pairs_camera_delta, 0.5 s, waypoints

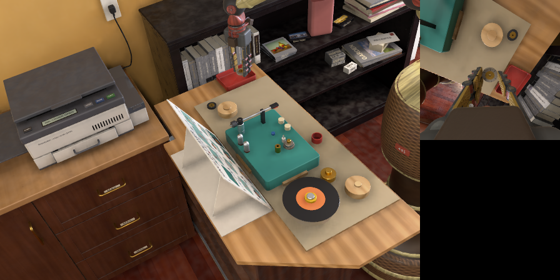R 123 -286 1742, 13 70 70, -82 -32 48, 38. Camera 1207, -13 -70 -71

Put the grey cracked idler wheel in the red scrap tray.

position x=-37 y=-52 z=+99 rotation rx=+3.1 ry=+13.4 rz=+13.8 grip=-9
